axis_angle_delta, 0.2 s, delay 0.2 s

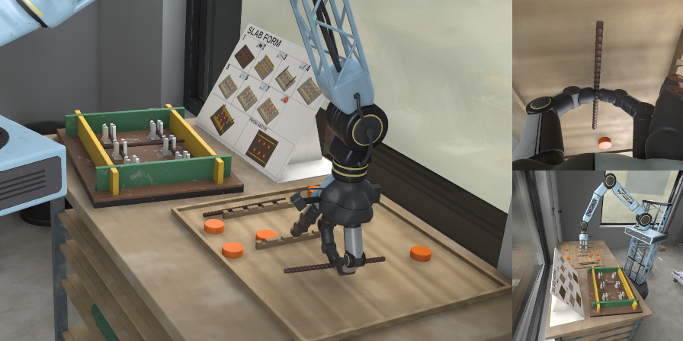R 604 -316 834, 2 4 -100, 47 88 5, 2, tips 0 -16 158, 30 117 164, 0 10 160, -30 119 162. Camera -492 -1059 1556, 70 60 -39, 67 -74 6

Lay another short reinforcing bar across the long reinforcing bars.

position: 1.6 7.9 2.0; rotation: 0.78 -0.39 0.50 1.4; gripper: 0.0; thumb: 0.0 0.6 -0.2; index: 0.0 0.2 -0.2; middle: 0.0 -0.9 -0.4; ring: 0.0 -0.4 0.2
